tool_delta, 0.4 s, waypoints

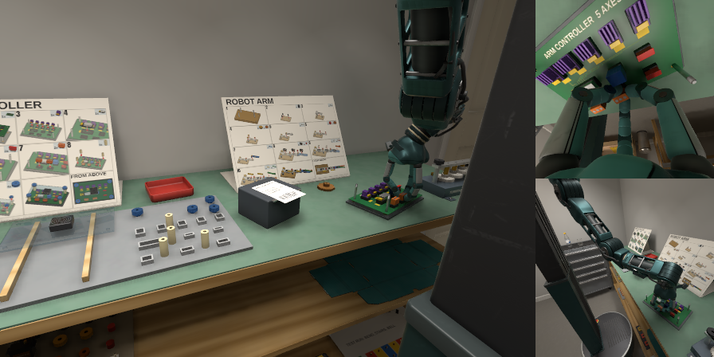R 388 327 748, 5 100 -8, 94 -7 -32, 8, tips 0 -13 151, 8 5 149, -13 7 151. Base. Camera 365, 1 36 93, 100 -3 0

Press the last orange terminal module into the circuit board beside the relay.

R498499498500499500492t500514493i486492491m518490490 B500500500
